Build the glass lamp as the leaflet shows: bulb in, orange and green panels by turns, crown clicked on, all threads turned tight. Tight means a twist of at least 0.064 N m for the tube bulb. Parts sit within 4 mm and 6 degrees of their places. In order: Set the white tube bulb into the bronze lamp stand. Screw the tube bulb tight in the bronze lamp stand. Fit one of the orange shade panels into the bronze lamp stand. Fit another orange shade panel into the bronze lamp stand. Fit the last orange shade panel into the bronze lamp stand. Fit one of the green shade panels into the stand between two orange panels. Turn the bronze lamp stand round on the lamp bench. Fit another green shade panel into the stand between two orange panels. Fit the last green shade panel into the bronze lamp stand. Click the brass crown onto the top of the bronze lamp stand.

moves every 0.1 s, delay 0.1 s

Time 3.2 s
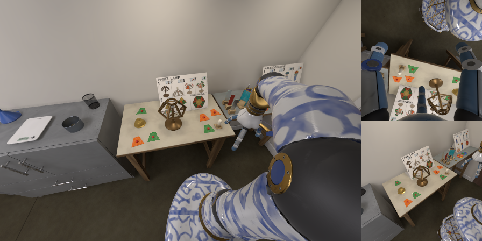C549 R572612327501600501400501504142t500418647i571541647m429541647e539531255

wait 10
R500497500
R500491500e500491500
R500483500e500482500
R500476500e500477500
R500472500e500478499
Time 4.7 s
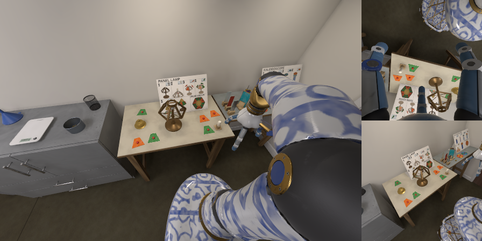C549 R572611327501600501400501504142t500418647i571541647m429541647e539531254

R500475500e500479500
R500478500e500479500
R500480500e500479501
R500481500e500479501
R500487500e501480502
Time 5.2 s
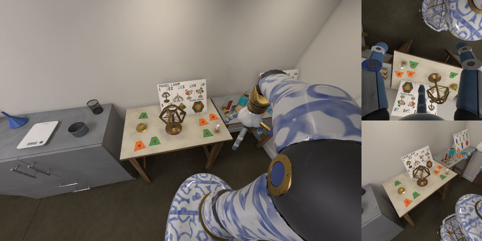C549 R572610327501600501400501504142t500418647i571541647m429541647e539531254

hold
hold
R500500500
hold
hold
B501499501
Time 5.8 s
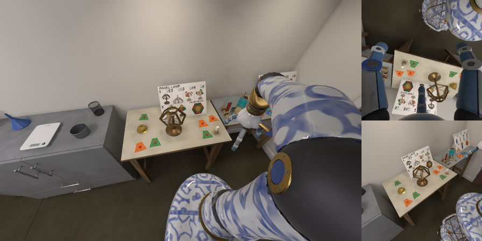C549 R572612327501600501400501504142t500418647i571541647m429541647e539531255

B505494503
B511487506
B517479509
B524471513
B529464517
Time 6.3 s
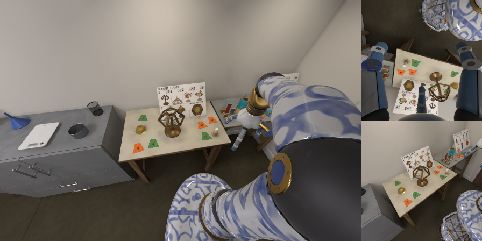C549 R572612328501600501400501504142t500418647i571541647m429541647e539531255

B535458520
B539454521
B542450523
B544448525
B545446525
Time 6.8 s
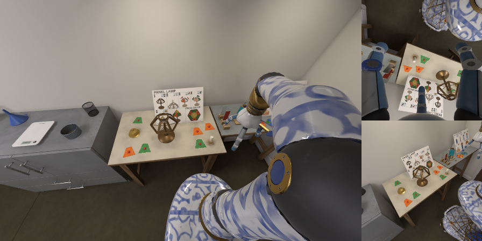C549 R572612328501600501400501504142t500418647i571541647m429541647e539531255

B546446525
B545447525
B543449524
B539453521
B535458519
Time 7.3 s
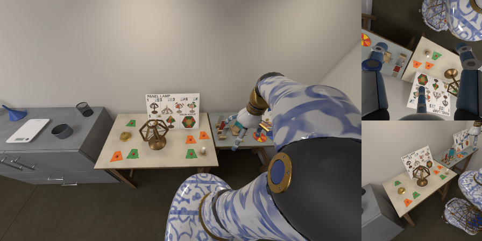C549 R572612327501600501400501504142t500418647i571541647m429541647e539531255

B530465517
B525471514
B518478510
B511485506
hold
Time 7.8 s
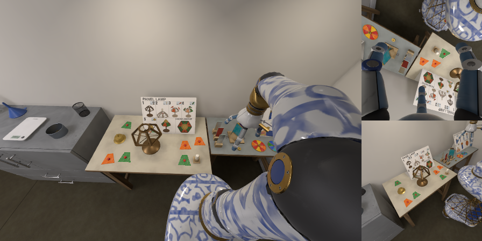C549 R572612327501600500400501504142t500418647i571541647m429541647e539531254

hold
hold
hold
hold
hold
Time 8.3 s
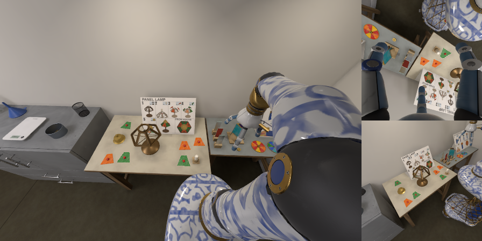C549 R572612327501600501400501504142t500418647i571541647m429541647e539531255

hold
hold
R496501501t500503500i498499500m502499500
R491505502500499500500t500508500i493496500m507496500
R485519503t500512500i490494500m510494500
R481534504500498500500t500511500i491495500m509495500
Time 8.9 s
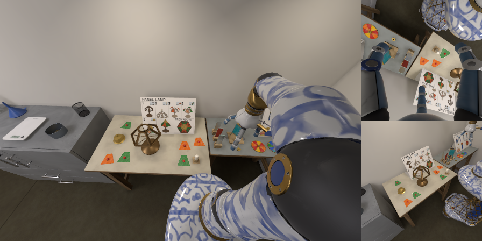C549 R569614328501600501400501503136t500424647i566538647m434538647e539531255

R477546504500498500500t500508500i491495500m509495500
R474552505500498500500t500506500i491495500m509495500
R471554505500497500500t500505500i491495500m509495500
R469553506500497500500t500505500i491495500m509495500
R468553506501497500500t500506500i491495500m509495500
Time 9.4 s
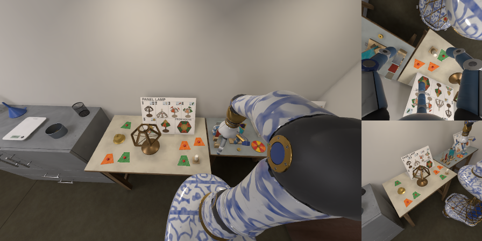C549 R556639331501600499400501499106t500437647i552530647m448530647e544531267

R469554506501497501500t500507500i491494500m509494500
R469554506501497501500t500508500i491494500m509494500
R470553506501497500500t500508500i490494496m510494496
R471548506t500508500i490494492m510494492
R473544505501498500500t500508499i490494488m510494488
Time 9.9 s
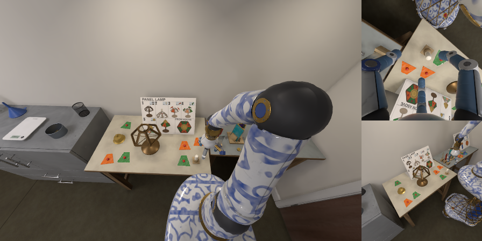C549 R540668334501600499400501494077t500448647i538521645m462521645e548538293

R479537505501498501500t500510497i490494489m510494489
R485531503t500511492i496498494m504498494
R492523502501499500500t500512489i496498497m504498497
R497516501t500512489
R500508500t500509496
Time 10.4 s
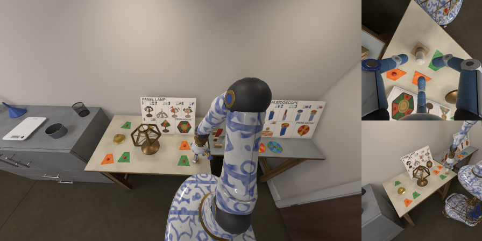C549 R531684336500600500400500491049t500465638i527515633m473515633e543547308

Ri490495495m510495495
R500500500t500497501i499500500m501500500
Rt500499498
Rt500501497
Rt500503498i496497498m504497498
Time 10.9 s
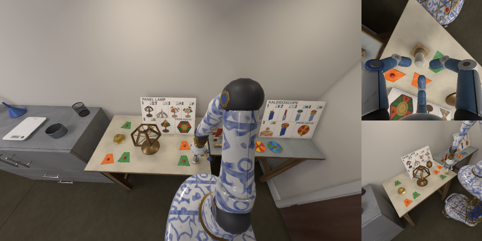C549 R531686336500600500400500491041t500469634i524514632m476514632e542547309

R500500501t500500499i501500500m499500500
R500503503t500501499
R499507504
R499511504t500501500
R500513503
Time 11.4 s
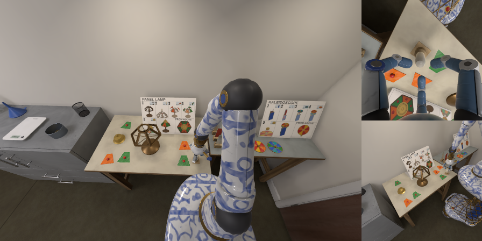C549 R531688338500600500400500491041t500471632i524514632m476514632e541549311

R500515502
R500515501t500506500i495498500m505498500
R500513500t500511500i490495500m510495500
R500509500t500512500i490494500m510494500
R500506499t500501500i498499500m502499500
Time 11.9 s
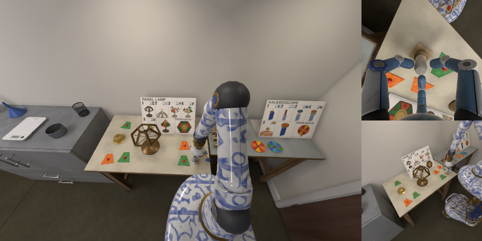C549 R531695338500600500400500491028t500479633i519511633m481511633e539555317

R500504500t500498499i499499498m501499498
Rt500501497i495497495m504498496
Rt500508496i489493493m510494493
Rt500506497i492495496m507496496
Rt500505498i494497498m505497498
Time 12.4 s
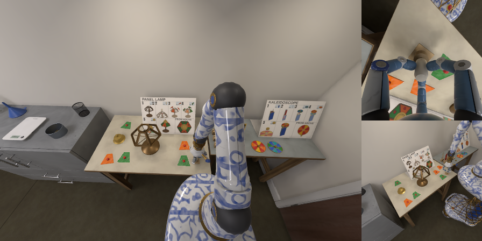C549 R531697338500600500400500491020t500480631i515509630m485508630e538555318

hold
R500498500i494496497
R500496500
R500493500
R500489500
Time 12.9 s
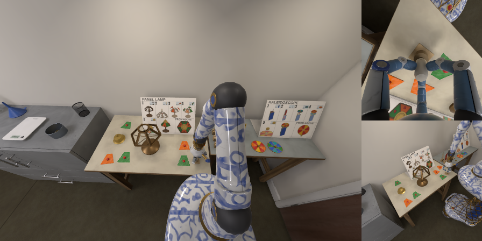C549 R531696338500600500400500491020t500480632i515509631m485509631e539554317

R500484499
R500481499
R500483500
R500491501
hold
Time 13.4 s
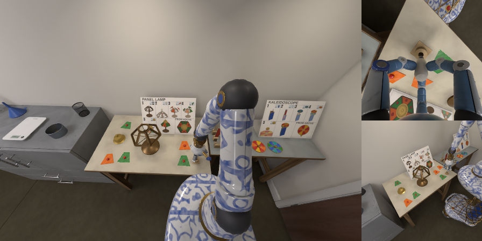C549 R531688338500600500400500491020t500480632i515509631m485509631e542549311

hold
hold
R495492502499498500500
R487484504499495500500
R476478507500489501500
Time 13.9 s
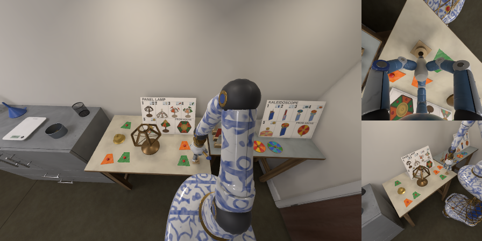C549 R529685339500600500401500489020t500480632i515509631m485509631e542547309

R465475511500484501500
R455472515500480501500t500505497i494495496m506496496
R449470517500477500500t500506497m507496496
R447467517500476500500t500507496i492494494m508495495
R447466517500476501500m508495495
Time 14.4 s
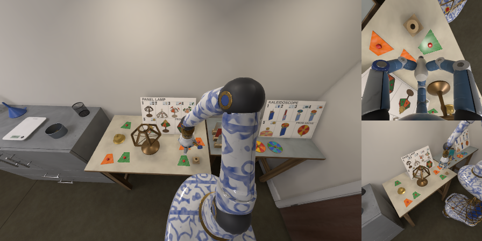C549 R508671346500600500410500457020t500480632i515509631m485508631e538545305

R449466516499477501500
R449465517499477501500
R448464517500476501500
R448465516500476502500
R447466517500476502500
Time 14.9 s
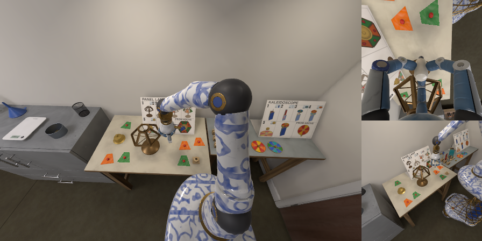C549 R481652355500600499436499423020t500480632i515509631m486508630e532548308

R447469517500477501500
R450473517501479500500
R454477516501481500500
R460484515501484500500
R467491513501487500500
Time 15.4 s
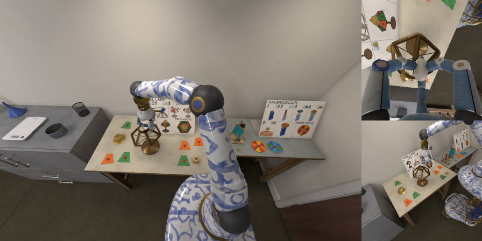C549 R455637363500600499469499405020t500480632i515509631m486508630e518559317

R477499509501491500500
R486505505500494500500
R494505503t500506497i493494496m506496497
Rt500505498i495495497m504497498
R500500500501500501500
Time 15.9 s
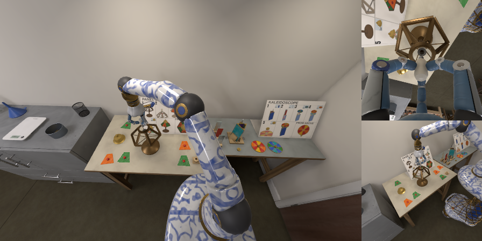C549 R447637367500600499481499402020t500480632i515509631m486508631e512566319

Rt500505497
hold
hold
hold
R501499500
hold
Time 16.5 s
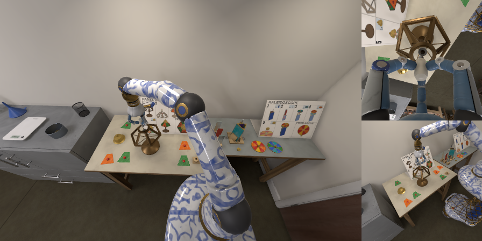C549 R447637367500600500481500402020t500480632i515508631m485508631e512565319

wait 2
R500501500
R500503500
R501504499
R501505498
R501505498499500501500
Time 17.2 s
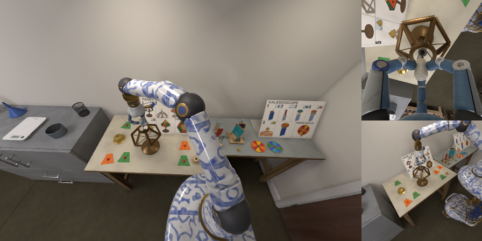C549 R447638366499600500481500402020t500480632i515508631m485508631e512565319

R501505499
R501505499
R501505498500500501500
R501505498
R500504499
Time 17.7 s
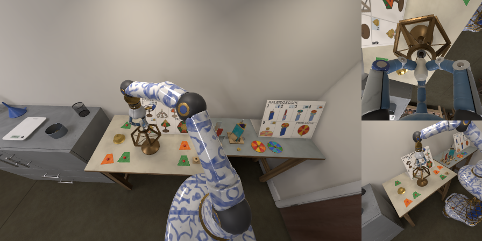C549 R447641366498600499481499402020t500480632i515508631m485508631e514565319

R500505500
R500505500
R501505500
R500505500
R500505500
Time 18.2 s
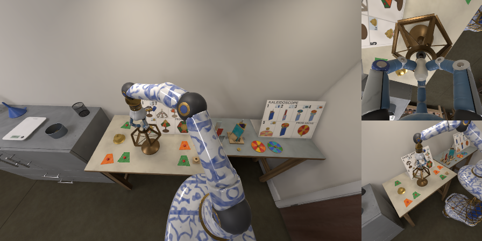C549 R447644366498600499481499402020t500480632i515508631m485508631e513566320

R500505500
R500505500
R500505500
R500505500
R501504500
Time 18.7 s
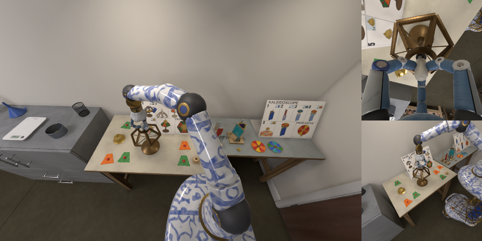C549 R447646366498600499481499402020t500480632i515508631m485508631e513566321

hold
R500502500
R500502500
R500502500
R500501500t500506496i494496496m505496497
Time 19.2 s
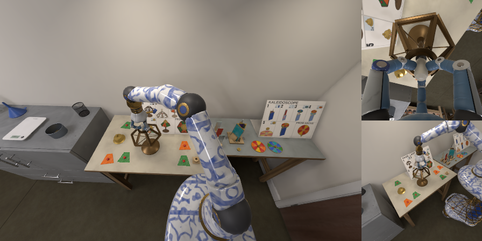C549 R447648366498600499481499402020t500480632i515508631m485508631e513567321

R500502500m504497497
R500503500m504496497
R500500500t500507496i493495495m506495496
R500499500
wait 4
R500500500500514500500t500505497i495496497m504497498
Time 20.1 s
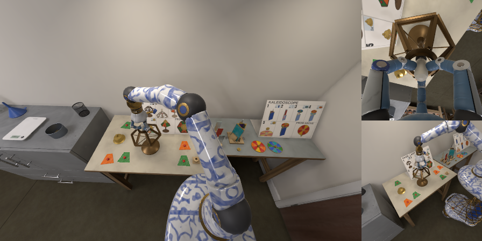C549 R447648366498600499481499402020t500480631i515509631m485508630e513567321

R500500500500530500500
R500500501500544500500t500506497
R500500501500552499500t500507496i493495496m506496497
R500500501500556499500i492494495m507495496
R500500501500558500500t500508495i492494494
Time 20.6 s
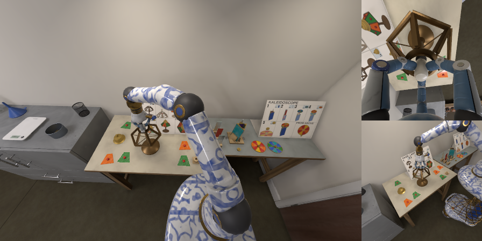C549 R447648366498600500417498444020t500481631i515509631m486508630e510564317

R501500501500557500500
R501500501500557500500
R501500501500557499500
R501500501500557499500
R501500501500558500500
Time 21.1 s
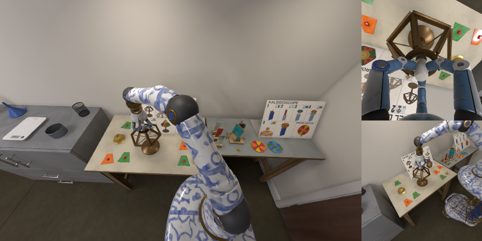C549 R447648366499600502410498543020t500481631i515509631m486508630e505562312

R501500501500558500500
R501500501500557500500
R501500501500557500500
R501500501500557500500
R501500501500558499500
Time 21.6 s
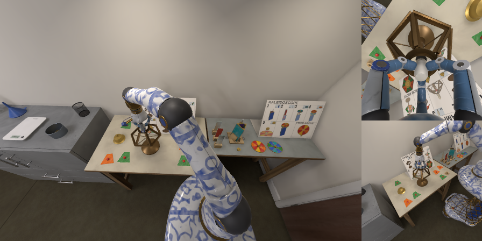C549 R447649367500600501492499600020t500480631i515508631m486508630e500562308

R501500500500557499500
R501500500500557500500
R501500500500558500500
R501499500500558500500
R501499500500557499500
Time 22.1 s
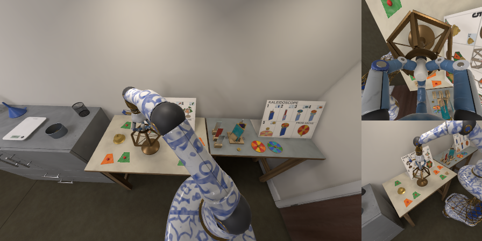C549 R448649366501600500582499557020t500480632i515508631m485508631e495563305

R501500500500554499500t500506496i494496496m505496497
R501500501500535500500t500502499i498498499m502499499
R501499501501513500500t500499500i501500500m500501500
Rt500499500i501501500m499501500
R500500501t500498500i502501500m499501500
